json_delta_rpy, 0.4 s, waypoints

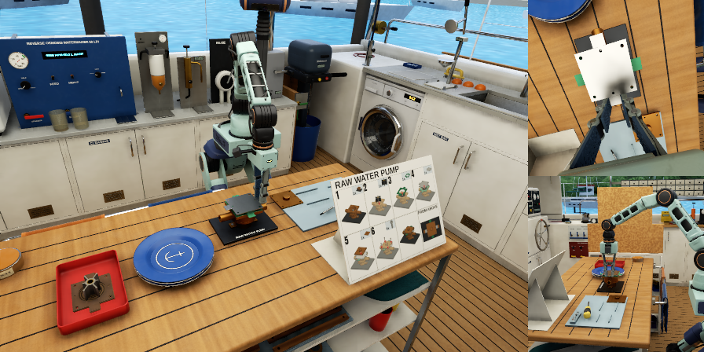R 544 -180 111, 0 1 -100, -100 0 0, 23. Base. Camera 1389 -648 745, -75 43 -50, 47 88 5

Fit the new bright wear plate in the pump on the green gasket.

{"arm": {"position": {"x": 0.1, "y": -0.3, "z": -7.5}, "rotation": {"roll": -0.3, "pitch": -0.1, "yaw": -0.4}, "grip": 0.00}, "base": {"forward": -0.1, "left": 0.0, "turn_left": 0.0}}
